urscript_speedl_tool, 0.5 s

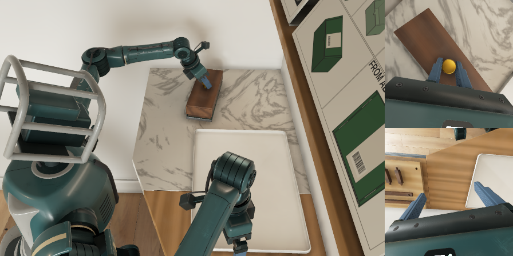R 76 740 502, 0 100 0, -27 0 96, 110. L 55 905 1331, 44 87 24, 48 1 -88, 29. Base. Camera 986, 0 65 76, 100 0 0

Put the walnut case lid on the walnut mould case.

speedl(in_tool([0.000, 0.000, 0.000, 0.00, 0.00, 0.00]), a=5) # right
rq_move(0) # right
speedl(in_tool([-0.010, -0.002, 0.018, -0.01, -0.01, -0.01]), a=5) # left
rq_move(254) # left
set_base([0.000, 0.000, 0.000])
